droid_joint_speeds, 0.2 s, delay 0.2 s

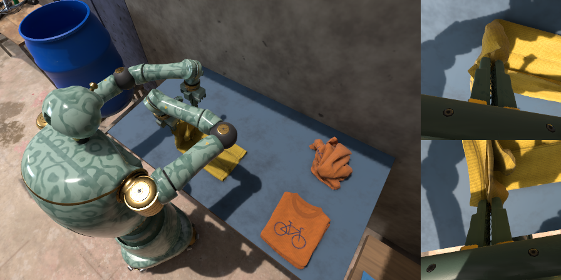R joints 103 19 -87 120 -132 115 62, 394 -29 167, 13 0 -99, -1 -100 0, 4. L joints 100 -2 -81 58 132 -124 -76, 545 -33 169, -9 1 -100, -1 -100 -1, 4. Torso joints 268. Base. Camera 58 -574 1020, 38 37 -85, 60 -80 -8

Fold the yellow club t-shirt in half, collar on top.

[0.09, 0.20, 0.07, 0.11, 0.11, 0.05, -0.11, 1.00, 0.09, -0.24, 0.05, -0.32, 0.02, -0.06, -0.07, 0.95, 0.000, 0.000, 0.000, 0.00]
